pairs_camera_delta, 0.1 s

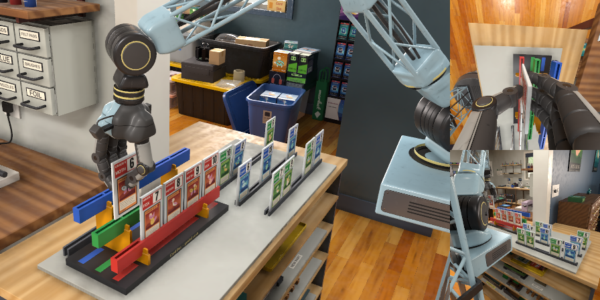R -211 58 1002, -12 89 44, -85 -33 42, 0, tips 0 -13 175, 30 10 177, 0 10 177, -30 10 177. Base. Camera 743, 5 -91 -40

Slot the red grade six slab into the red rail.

position x=-3 y=+55 z=+27 rotation rx=-0.3 ry=-0.2 rz=+0.4 thumb thumb_x=+0 thumb_y=+27 thumb_z=-15 index index_x=+0 index_y=-14 index_z=-6 middle middle_x=+0 middle_y=-14 middle_z=-6 ring ring_x=+0 ring_y=-15 ring_z=-7 | base forward=+0 left=+0 turn_left=+0.0
